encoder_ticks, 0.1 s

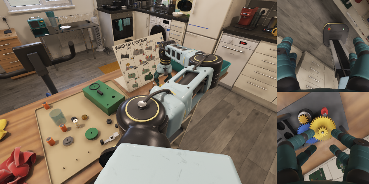R joints 88 134 -99 68 -84 81 110, -7 -743 81, 0 -1 -100, 100 6 0, 31, tips 19 -23 131, 19 24 131, -19 22 131, -19 -22 131. L joints 125 68 -94 129 -61 103 -26, 328 226 282, 0 0 -100, 0 -100 0, 112, tips 19 66 131, 19 -66 131, -19 -66 131, -19 66 131. Torso joints 737. Base. Head -83 41. Camera 61 -85 565, 9 -75 -66, -99 -12 0
3045,3571,924,2816,1088,2965,3298,31,19,-23,131,19,24,131,-19,22,131,-19,-22,131,3475,2821,975,3515,1351,3225,1752,112,19,66,131,19,-66,131,-19,-66,131,-19,66,131,737,0,0,2048,1103,2516

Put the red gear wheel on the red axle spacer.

3007,3602,992,2913,1087,2982,3197,30,19,-23,131,19,23,131,-19,23,131,-19,-23,131,3475,2822,975,3515,1351,3225,1751,112,19,66,131,19,-66,131,-19,-66,131,-19,66,131,737,0,0,2048,1103,2516
